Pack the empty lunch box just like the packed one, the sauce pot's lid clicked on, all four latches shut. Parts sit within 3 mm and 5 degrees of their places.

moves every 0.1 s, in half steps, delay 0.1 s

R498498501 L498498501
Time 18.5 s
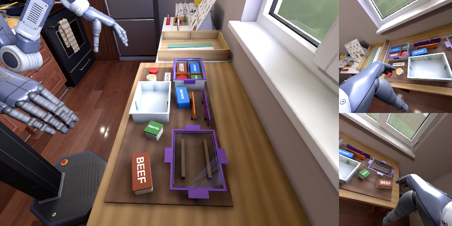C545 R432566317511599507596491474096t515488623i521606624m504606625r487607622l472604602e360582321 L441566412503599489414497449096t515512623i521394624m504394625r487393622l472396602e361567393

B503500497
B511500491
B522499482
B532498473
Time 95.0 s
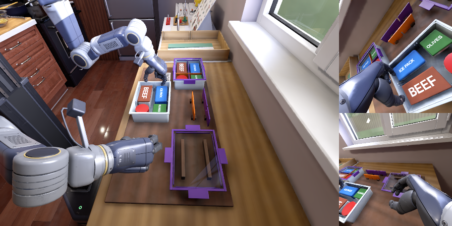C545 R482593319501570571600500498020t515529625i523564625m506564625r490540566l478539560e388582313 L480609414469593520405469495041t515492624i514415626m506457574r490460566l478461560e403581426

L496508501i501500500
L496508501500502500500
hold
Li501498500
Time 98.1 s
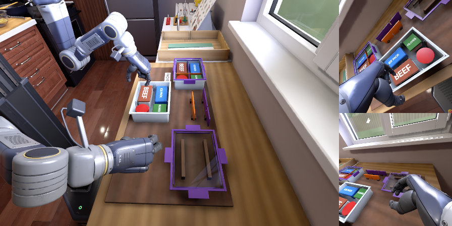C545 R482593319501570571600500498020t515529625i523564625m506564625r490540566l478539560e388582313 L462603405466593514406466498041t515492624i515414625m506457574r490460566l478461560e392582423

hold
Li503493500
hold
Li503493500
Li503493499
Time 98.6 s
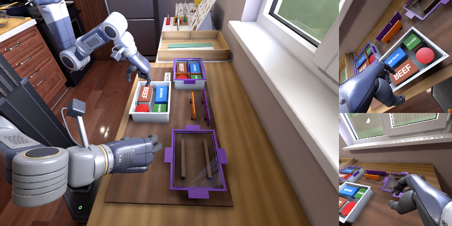C545 R482593319501570571600500498020t515529625i523564625m506564625r490540566l478539560e388582313 L462603405466593514406466498044t515492624i517409626m506457574r490460566l478461560e392582423

Li503493499
Li504493499
Li503493499
Li502493498
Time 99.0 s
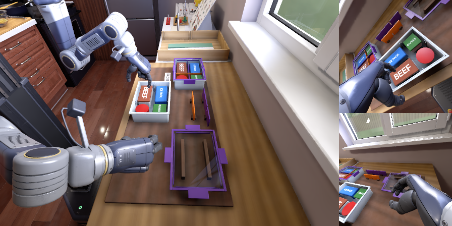C545 R482593319501570571600500498020t515529625i523564625m506564625r490540566l478539560e388582313 L462603405466593514406466498048t515492624i521401625m506457574r490460566l478461560e392582423

Li501493498
Li500493498
Li500493498
Li500493497
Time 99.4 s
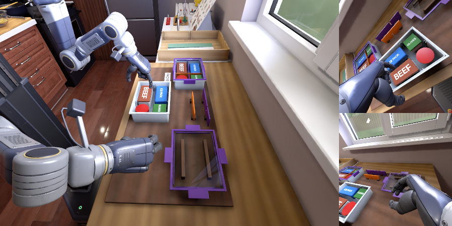C545 R482593319501570571600500498020t515529625i523564625m506564625r490540566l478539560e388582313 L462603405466593514406466498052t515492624i523392622m506457574r490460566l478461560e392582423

Li501493497
Li499498499
Li500493497
Li501494497
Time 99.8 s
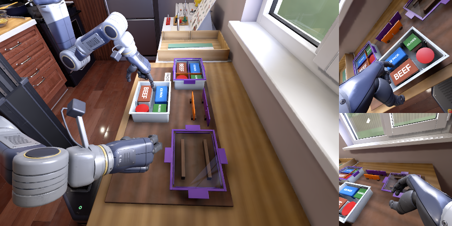C545 R482593319501570571600500498020t515529625i523564625m506564625r490540566l478539560e388582313 L462603405466593514406466498056t515491624i523384619m506457574r490460566l478461560e392582423

hold
Li501497498
hold
Li500497498
Li500497498
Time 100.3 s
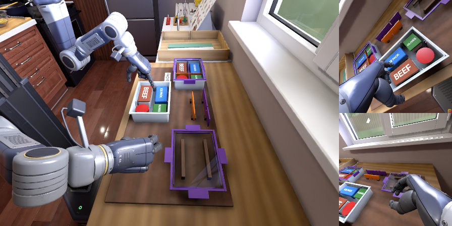C545 R482593319501570571600500498020t515529625i523564625m506564625r490540566l478539560e388582313 L462603405466593514406466498058t515491624i524380617m506457574r490460566l478461560e392582423

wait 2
L500508500500500494500
L504516500499502487500
L504518500499502487500
L504518499499502487500
